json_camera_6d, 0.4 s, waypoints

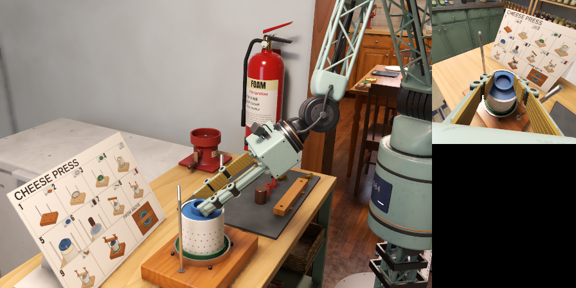R -22 135 1046, -79 61 9, -18 -37 91, 55. Base. Camera 1582, 1 -93 -38
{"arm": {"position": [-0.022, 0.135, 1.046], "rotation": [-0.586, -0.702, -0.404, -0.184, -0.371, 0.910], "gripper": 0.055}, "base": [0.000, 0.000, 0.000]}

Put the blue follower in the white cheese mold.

{"arm": {"position": [-0.023, 0.138, 1.048], "rotation": [-0.587, -0.702, -0.404, -0.184, -0.370, 0.911], "gripper": 0.065}, "base": [0.000, 0.000, 0.000]}
